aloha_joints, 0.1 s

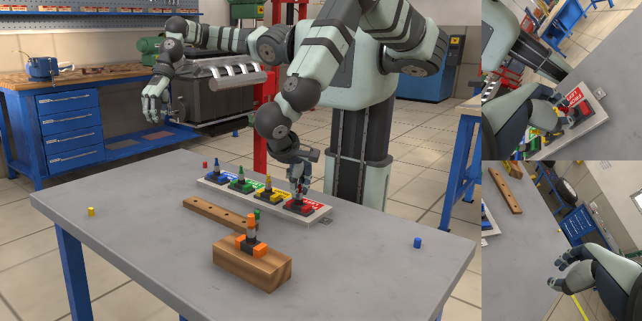R joints 156 87 34 124 63 5 -69, 431 -349 153, 0 1 -100, 97 26 0, 22, tips 12 22 104, 20 56 105, 5 57 105, -8 34 55. L joints 120 -9 2 87 -32 -66 -137, 414 110 60, 0 1 -100, 99 16 0, 18, tips 13 -24 104, 20 -55 105, 5 -55 105, -8 -34 53. Torso joints 767. Base. Camera 1074 538 411, -70 -63 -34, -67 74 0
[2.098, -0.156, 0.028, 1.515, -0.567, -1.147, -2.392, 0.23, 0.013, -0.024, 0.104, 0.020, -0.055, 0.105, 0.005, -0.055, 0.105, -0.008, -0.034, 0.053, 2.726, 1.518, 0.600, 2.160, 1.092, 0.085, -1.205, 0.27, 0.012, 0.022, 0.104, 0.020, 0.056, 0.105, 0.005, 0.057, 0.105, -0.008, 0.034, 0.055, 0.767, 0.000, 0.000, 0.000]

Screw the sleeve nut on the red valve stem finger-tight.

[2.108, -0.120, 0.042, 1.537, -0.559, -1.121, -2.349, 0.23, 0.013, -0.024, 0.104, 0.020, -0.055, 0.105, 0.005, -0.055, 0.105, -0.008, -0.034, 0.055, 2.726, 1.517, 0.600, 2.160, 1.091, 0.085, -1.204, 0.27, 0.012, 0.022, 0.104, 0.020, 0.056, 0.105, 0.005, 0.057, 0.105, -0.008, 0.034, 0.055, 0.767, 0.000, 0.000, 0.000]
